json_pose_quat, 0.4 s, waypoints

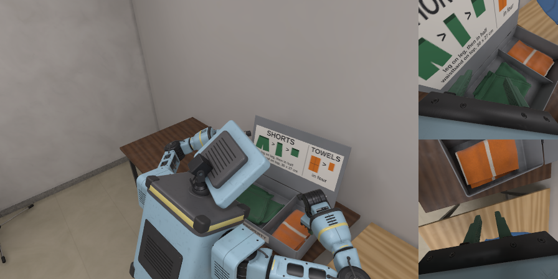R 444 -291 258, 21 4 -98, 97 -10 21, 30. L 619 193 309, 46 -48 -75, -84 -51 -19, 70. Base. Camera -371 -685 1267, 52 67 -53, 75 -66 -9
{"right": {"position": [0.444, -0.291, 0.258], "rotation": [0.058, 0.734, 0.670, 0.093], "gripper": 0.030}, "left": {"position": [0.619, 0.193, 0.309], "rotation": [0.091, 0.798, -0.486, 0.345], "gripper": 0.070}, "base": [0.000, 0.000, 0.000]}

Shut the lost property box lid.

{"right": {"position": [0.394, -0.345, 0.267], "rotation": [0.059, 0.763, 0.636, 0.095]}, "left": {"position": [0.694, 0.304, 0.360], "rotation": [0.183, 0.789, -0.320, 0.492]}}
